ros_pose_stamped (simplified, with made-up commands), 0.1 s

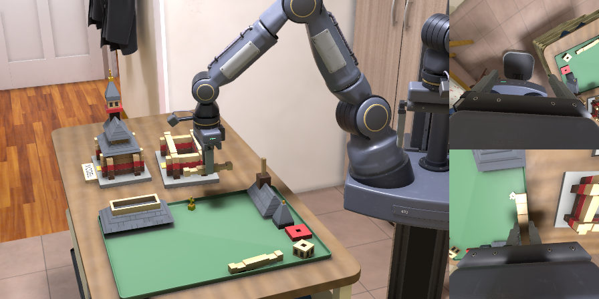R 170 -589 107, 1 0 -100, -85 -52 -1, 18. L 373 -58 319, 0 0 -100, 0 -100 0, 110. Base. Camera 1584 -170 838, -88 -23 -42, -25 97 -1
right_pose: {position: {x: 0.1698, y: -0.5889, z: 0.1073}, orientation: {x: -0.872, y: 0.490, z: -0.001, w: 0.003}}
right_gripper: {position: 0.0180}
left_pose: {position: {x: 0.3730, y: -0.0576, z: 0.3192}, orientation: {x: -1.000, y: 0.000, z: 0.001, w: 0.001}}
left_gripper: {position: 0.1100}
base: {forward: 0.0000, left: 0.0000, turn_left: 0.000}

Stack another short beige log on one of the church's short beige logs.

right_pose: {position: {x: 0.1247, y: -0.6238, z: 0.1181}, orientation: {x: -0.865, y: 0.502, z: -0.001, w: 0.000}}
right_gripper: {position: 0.0081}
left_pose: {position: {x: 0.3727, y: -0.0578, z: 0.3193}, orientation: {x: -1.000, y: 0.000, z: 0.000, w: 0.000}}
